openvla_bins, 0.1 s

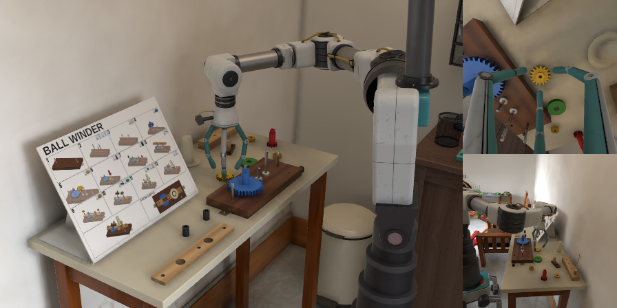R -19 43 1862, -1 90 43, 6 -43 90, 64, tips 0 -39 200, 34 19 200, -33 19 200. Base. Camera 869, 1 -90 -43

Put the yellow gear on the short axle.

128 131 129 128 128 128 94 128 128 128 128 128 128 128 128 128 128 128 128
